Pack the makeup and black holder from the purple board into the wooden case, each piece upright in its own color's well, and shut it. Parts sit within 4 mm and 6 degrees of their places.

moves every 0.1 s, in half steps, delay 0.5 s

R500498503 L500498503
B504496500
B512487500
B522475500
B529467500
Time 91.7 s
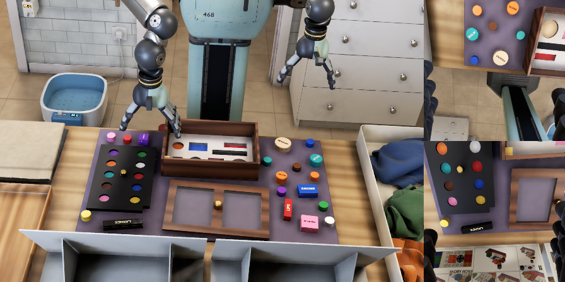C541 R470765565499600500600501500126t500425645i523574647m500574647r477574647e437678631 L581751612499600499400499499126t500576645i523426647m500426647r477426647e635666663

B531466500
B526471499
B515483500
hold
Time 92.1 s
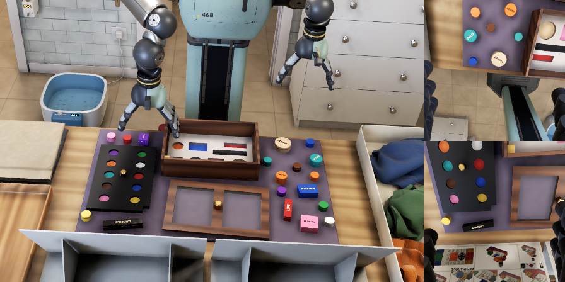C541 R467763561499600500600501500126t500425645i523574647m500574647r477574647e432678626 L577751608499600499400499499126t500576645i523426647m500426647r477426647e630666658

hold
hold
hold
hold
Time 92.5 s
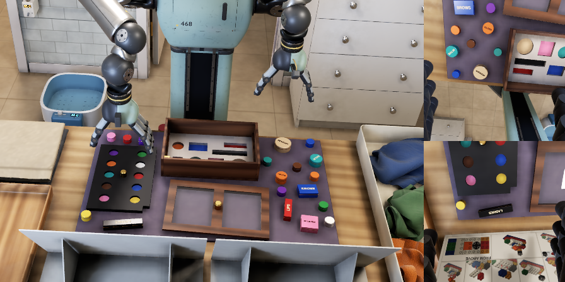C541 R451766548500600501600500500126t500425645i523574647m500574647r477574647e421678617 L562752594500600500400500499126t500576645i523426647m500426647r477426647e619666648

hold
hold
hold
hold
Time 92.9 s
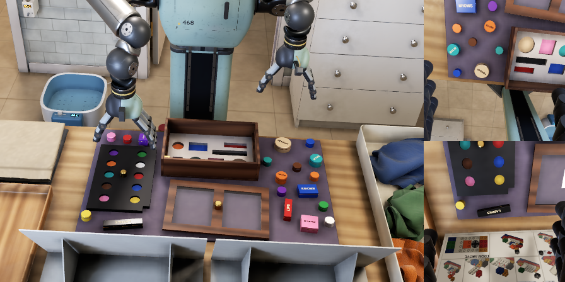C541 R455763551499600500600501500126t500425645i523574647m500574647r477574647e420678616 L566751598499600499400499499126t500576645i523426647m500426647r477426647e619666648

hold
R486508521500498500500t500503500i500497500m500497500r500497500 L503518508500492500500t500497500i500503500m500503500r500503500
R471520544500496500500t500506500i500494500m500494500r500494500 L506540518500480500500t500493500i500507500m500507500r500507500
R456528571500494500500t500509500i500491500m500491500r500491500 L512564533500468500500t500490500i500509500m500509500r500509500
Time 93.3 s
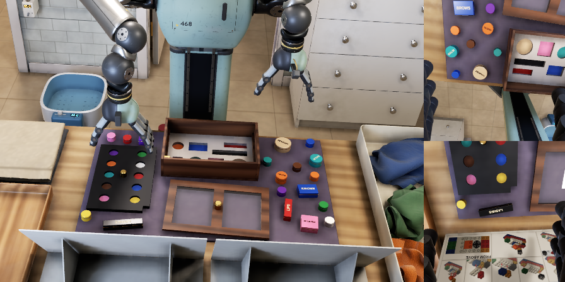C541 R453765549500600501600500500126t500425645i523574647m500574647r477574647e420678616 L564751596500600500400500499126t500576645i523426647m500426647r477426647e618666648

R447534590499490498500t500510500i500490500m500490500r500490500 L515582544499458498500t500489500i500510500m500510500r500510500
R442540599499490498500t500510500i500489500m500489500r500489500e408516554 L520596550499452498500t500490500i500510500m500510500r500510500e532548489
R438542601500490500500t500508500i500489500m500489500r500489500e413518560 L521606552500448500500t500492500i500511500m500511500r500511500
R438544601500490500500t500506499i500489499m500489499r500489499e418526561 L523608550500448500500t500494500i500504500m500504500r500504500e538576481
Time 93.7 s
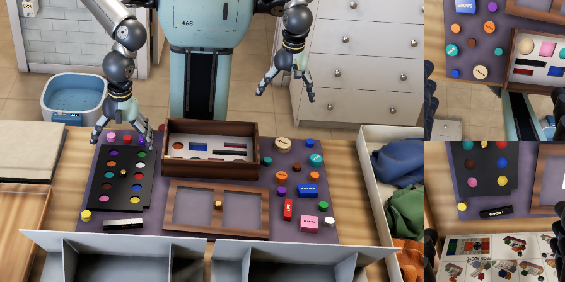C541 R450767554499600501600501502125t500428645i523570647m500570647r477570647e414678618 L565756598499600500400499492125t500573645i523430647m500430647r477430647e620669647

R440544600500490500500t500506499i500489499m500489499r500489499 L524610549500448500500t500495500i500504500m500504500r500504500
R447540590502490499500t500506499i500489500m500489500r500489500 L522606549500448500500t500502500e532586483
R451536582503492500500t500508499i500489500m500489500r500489500 L520604550499450498500t500492501i500508500m500508500r500508500e529588486
R462530563501494502500t500509500i500489500m500489500r500489500 L519594546499454498500t500501499i500501500m500501500r500501500e528586494
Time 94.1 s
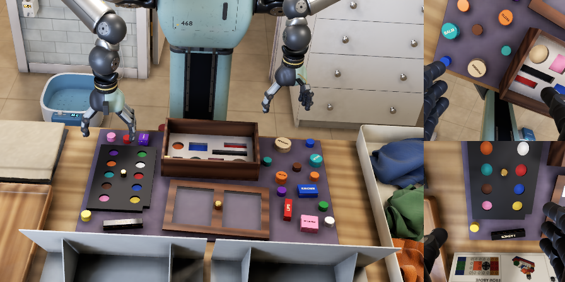C541 R438775574500600499600500509101t500439646i523557647m500557647r477557647e394681630 L569776608500600500409500459101t500561646i523442647m500442647r477442647e628679646

R475522544500496500500t500510500i500489500m500489500r500489500 L518580537500462500500t500497499e520570500
R488512524t500510500i500495500m500495500r500495500 L512560526500472500500t500495500i500502500m500502500r500502500e517554502
Rt500510500i500495500m500495500r500495500 L509542518498480501500t500499500i500499500m500499500r500499500e509542506
Rt500510500 L504522509e502524503
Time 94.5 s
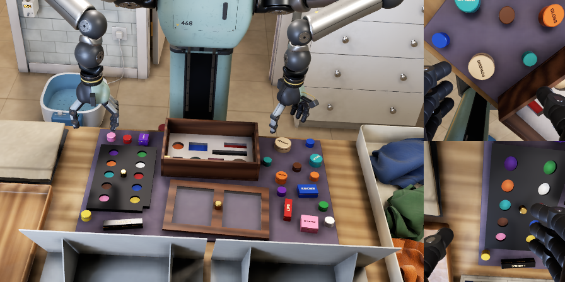C541 R426784594500600500599500516081t500446645i523544647m500544647r477544647e378689644 L574800618500600500431500427093t500558646i523447647m500447647r477447647e636698642

Rt500502500i500499500m500499500r500499500 L502508506500498500500e500514500
Rt500507500i500495500m500495500r500495500 Le498500497
Rt500501500i500499500m500499500r500499500
Rt500505500
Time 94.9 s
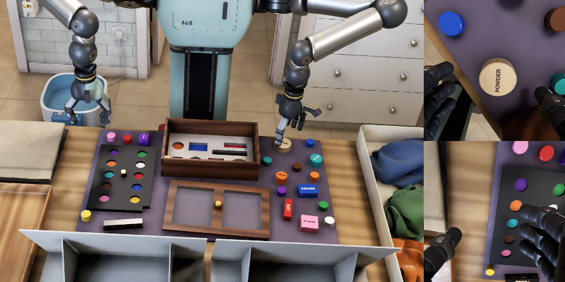C541 R423788600501600500598500518061t500456645i523535646m500535646r477535646e373693649 L577814624500600500450500413087t500554646i523449647m500449647r477449647e639711643

Rt500507499i500498500m500498500r500498500
Rt500503500i500501500m500501500r500501500
R500498503
R498496504
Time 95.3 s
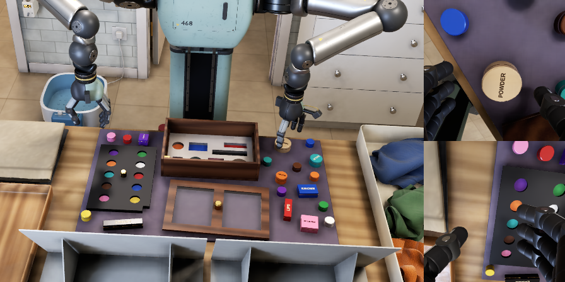C541 R423788599500600500598500518052t500462645i523532646m500532646r477532646e373693649 L577815625500600500451500413090t500555646i523447647m500447647r477447647e640712643

hold
hold
hold
L499500506
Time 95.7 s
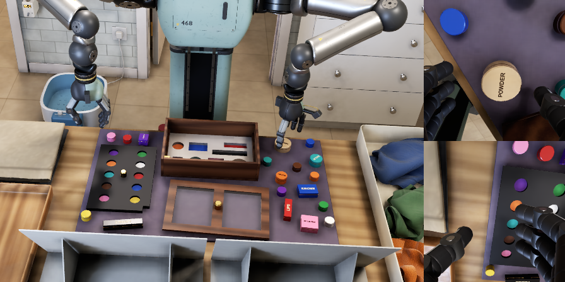C541 R423788600500600500598500518048t500466645i523532646m500532646r477532646e373693649 L577816625500600500451500413090t500555646i523447647m500447647r477447647e640712643

L499504508
L498510511
L500516510
L499520506
L500522503e499526496
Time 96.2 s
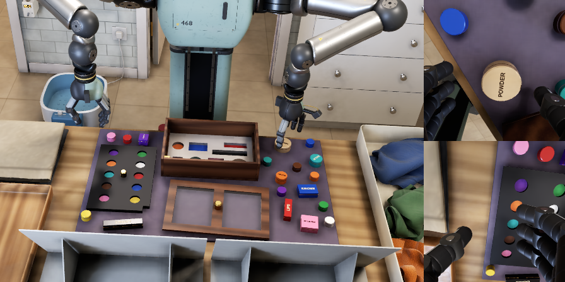C541 R423787600500600500598500518049t500465645i523533646m500533646r477533646e373693649 L577816625500600500451500413090t500555646i523447647m500447647r477447647e640712643

L500520500e502528499
L501514502e504516502
Le499510498
hold
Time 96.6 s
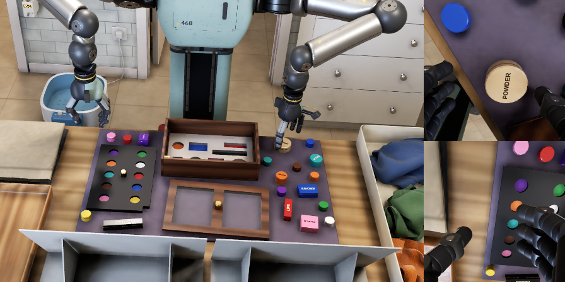C541 R423787600500600500598500518049t500465645i523533646m500533646r477533646e373693649 L577819626500600500451500413090t500555646i523447647m500447647r477447647e639714642

hold
hold
hold
hold
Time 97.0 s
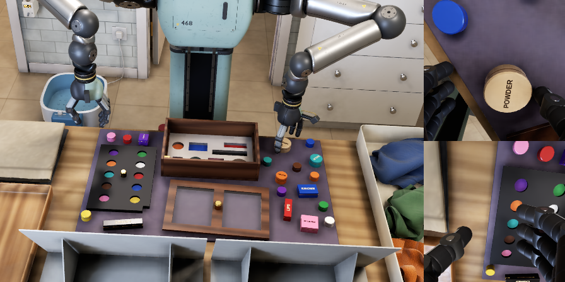C541 R423787600500600500598500518049t500465645i523533646m500533646r477533646e373693649 L577822626500600500451500413090t500555646i523447647m500447647r477447647e640718643

Lt500495499i500517500m500517500r500517500
hold
Li500516500m500516500r500516500
Lt500498500i500512500m500512500r500512500
Li500511500m500511500r500511500
Li500511500m500511500r500511500
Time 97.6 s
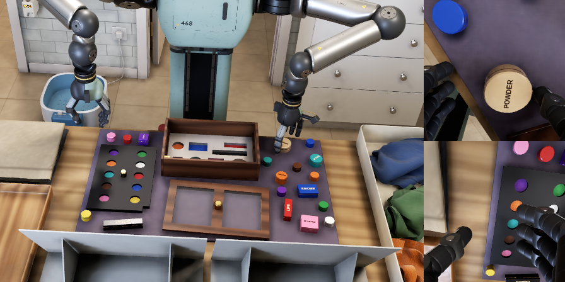C541 R423787600500600500598500518049t500465645i523533646m500533646r477533646e373693649 L576822626500600500451500413086t500554646i523450647m500450647r477450647e640719643

Li500511500m500511500r500511500
Li500510499m500510499r500510499
hold
hold
